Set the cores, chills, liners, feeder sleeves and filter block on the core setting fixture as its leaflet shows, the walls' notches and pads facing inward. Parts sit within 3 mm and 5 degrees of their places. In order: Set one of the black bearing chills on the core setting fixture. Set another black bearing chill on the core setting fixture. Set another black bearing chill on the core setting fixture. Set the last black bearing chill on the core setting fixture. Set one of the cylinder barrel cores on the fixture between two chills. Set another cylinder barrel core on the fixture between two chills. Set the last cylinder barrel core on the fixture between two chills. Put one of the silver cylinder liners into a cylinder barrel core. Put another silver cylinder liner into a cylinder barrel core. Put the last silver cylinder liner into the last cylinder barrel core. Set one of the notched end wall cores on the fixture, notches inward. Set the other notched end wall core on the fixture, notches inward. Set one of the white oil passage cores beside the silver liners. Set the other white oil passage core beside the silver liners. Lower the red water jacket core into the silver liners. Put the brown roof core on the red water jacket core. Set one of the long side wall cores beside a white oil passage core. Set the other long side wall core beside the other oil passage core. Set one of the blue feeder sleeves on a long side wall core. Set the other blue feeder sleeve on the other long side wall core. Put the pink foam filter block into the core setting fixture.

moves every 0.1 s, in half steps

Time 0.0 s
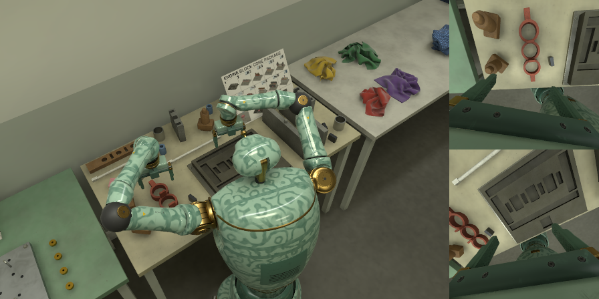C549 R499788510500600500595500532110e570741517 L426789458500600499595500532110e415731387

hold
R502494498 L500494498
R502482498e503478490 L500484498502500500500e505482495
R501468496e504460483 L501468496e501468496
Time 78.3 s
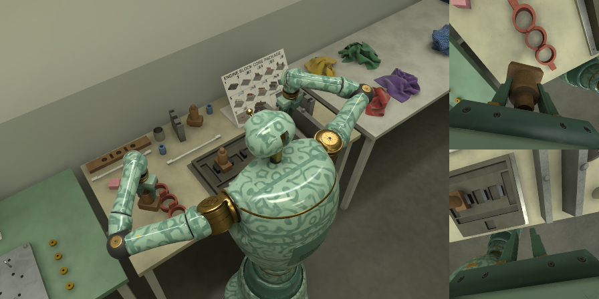C549 R563778536498600500582501557025e634741527 L416797448500600500598500481048e412759379

L567428540500510500500
L565440540502510500500e489458560
L557460533502508500500e491460543
L545476523502506500500e496472535
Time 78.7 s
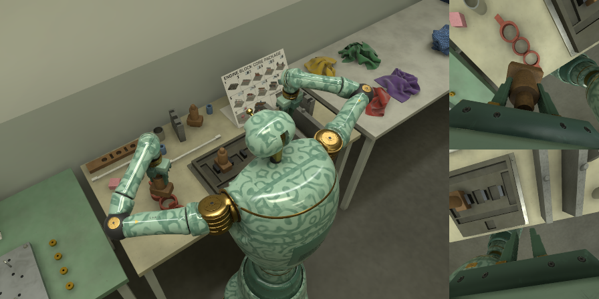C549 R563778537498600500582502557025e634741527 L431784457499600499596500474048e410751391

L526488513
hold
hold
hold
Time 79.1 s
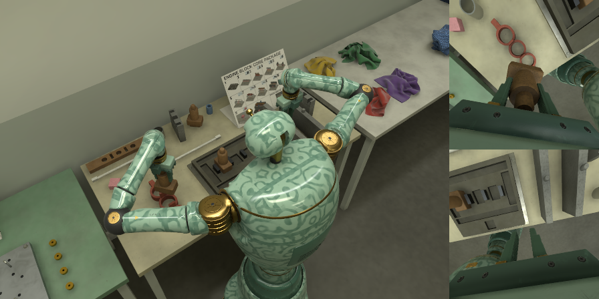C549 R563778536498600500582502557025e634741527 L434783458500600500596500472048e410750394

hold
B502499493
B506498480
B510497465
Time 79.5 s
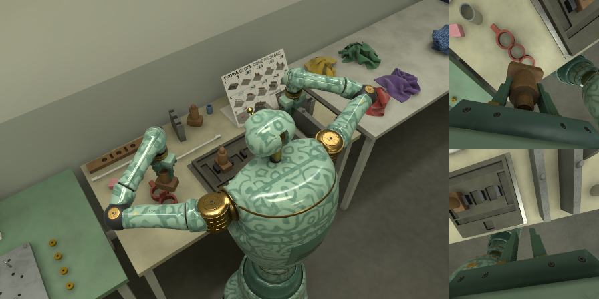C549 R566778537498600500584501555025e636741526 L435782462500600500595500470048e409750399

L502496504 B513496452
B516495441
B518493433
B519493428
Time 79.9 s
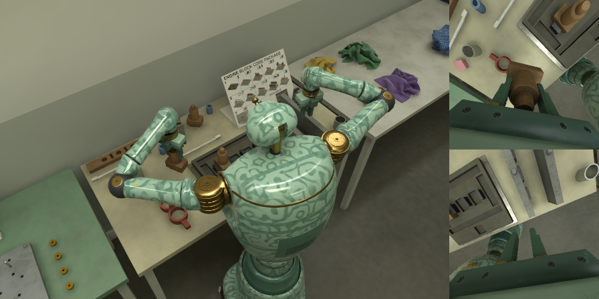C549 R587778539498600501593501537025e652741516 L444783491500600500588500452048e406750429

B519493427
B519493429
B518493435
B516495443
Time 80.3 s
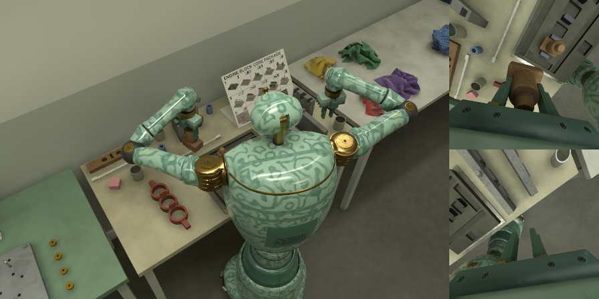C549 R609778536498600501598502518025e668741500 L459783519500600500576500435048e410750466

B513496453
B509497467
B505498482
hold
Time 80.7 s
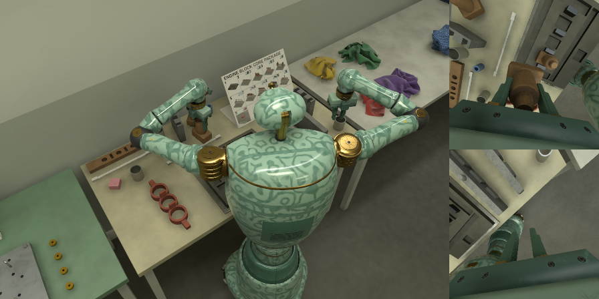C549 R618778534498600501600502509025e675741491 L467783529500600500570500429048e414750485

hold
hold
hold
hold
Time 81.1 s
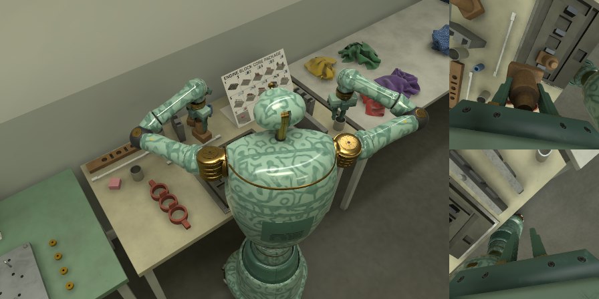C549 R618778534498600501600502509025e675741491 L467783529500600500570500429048e414750485

L524494499500504500500
L550492500500506500500
L573490501500508500500
L587490501500512500500
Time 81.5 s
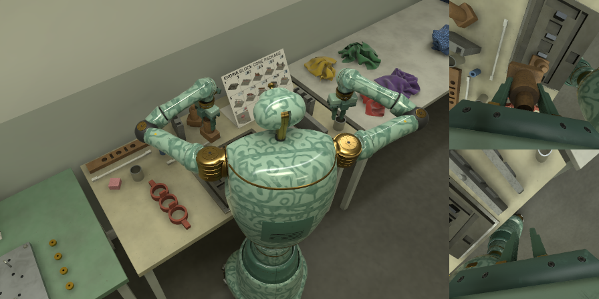C549 R618778534498600501600501509025e675741491 L479782529500600500567500426048e419748492

L595502498500514500500
L597518498502512500500e561518567
L587544499500510498500e559542557
L575566501500510498500
